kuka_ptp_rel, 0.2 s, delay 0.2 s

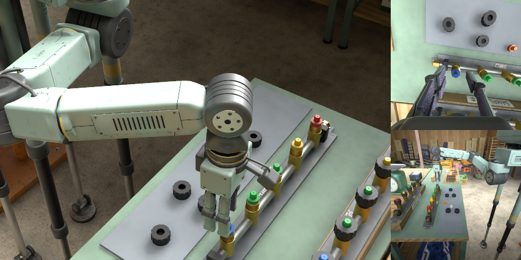R joints 77 101 -77 105 -76 99 22, 663 -185 126, 0 0 -100, -15 99 0, 45. Torso joints 614. Camera 985 -719 916, -42 59 -69, 82 58 0

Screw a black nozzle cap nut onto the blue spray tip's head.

PTP_REL {A1 6.57, A2 -4.15, A3 0.12, A4 7.09, A5 -2.97, A6 0.23, A7 -18.53}
GRIP(44.5)
SET_torso({t1 -0.8})
